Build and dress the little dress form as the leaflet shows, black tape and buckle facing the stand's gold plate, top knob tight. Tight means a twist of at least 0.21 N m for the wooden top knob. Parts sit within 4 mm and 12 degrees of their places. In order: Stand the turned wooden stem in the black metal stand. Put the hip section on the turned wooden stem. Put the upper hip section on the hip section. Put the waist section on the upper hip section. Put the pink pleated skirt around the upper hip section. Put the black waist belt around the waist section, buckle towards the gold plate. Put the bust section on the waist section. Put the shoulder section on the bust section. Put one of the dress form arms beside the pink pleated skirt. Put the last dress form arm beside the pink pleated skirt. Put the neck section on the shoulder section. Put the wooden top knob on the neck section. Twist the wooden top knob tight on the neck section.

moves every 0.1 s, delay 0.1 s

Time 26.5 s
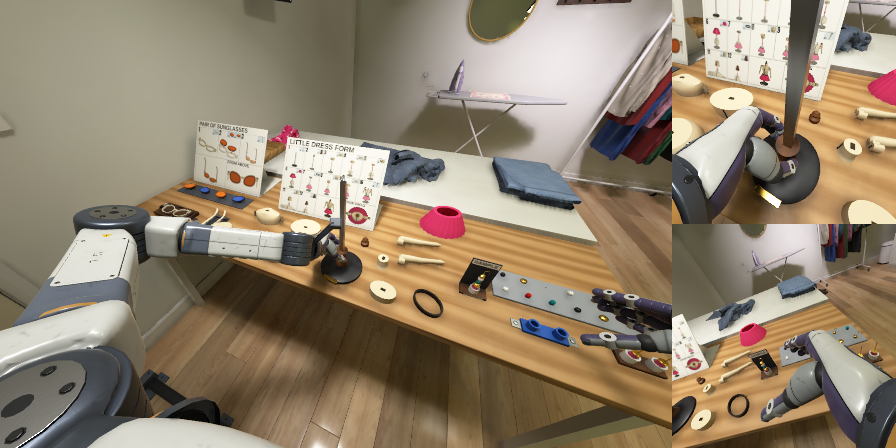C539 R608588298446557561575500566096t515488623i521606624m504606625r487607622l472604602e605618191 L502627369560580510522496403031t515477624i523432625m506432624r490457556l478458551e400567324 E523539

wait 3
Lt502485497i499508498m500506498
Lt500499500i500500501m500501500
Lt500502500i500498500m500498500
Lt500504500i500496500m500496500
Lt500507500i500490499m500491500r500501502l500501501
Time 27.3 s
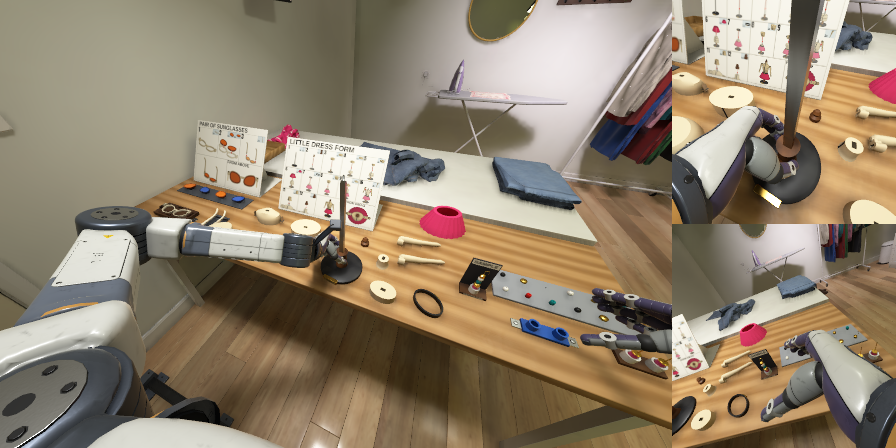C539 R608588298446557561575500566096t515488623i521606624m504606625r487607622l472604602e605618191 L502628369559580511522496403035t515480624i524430626m507430625r490457556l478458551e400568324 E523539

Lm500491501r500500504l501503503
Lt500503500i500495500m500495501r500501504l501502505
Li500499500m500499500r500503504
L497494500t500499500r500502504l500500502
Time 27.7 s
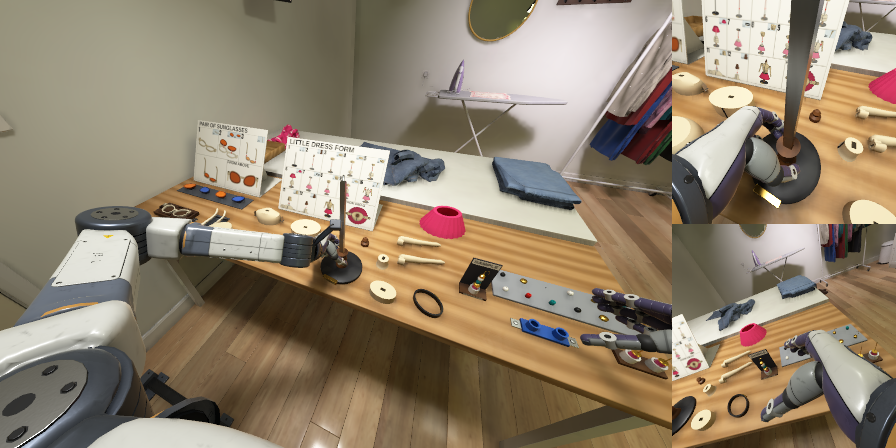C539 R608588298446557561575500566096t515488623i521606624m504606625r487607622l472604602e605618191 L502628369560580510522496403050t515486624i524421625m507421626r490458560l479461555e400568324 E523539

L492483499r500501505l500499503e493489496
L486469498r500499503e484481491
L482459497r500500502l500500502
L484464497r500500501
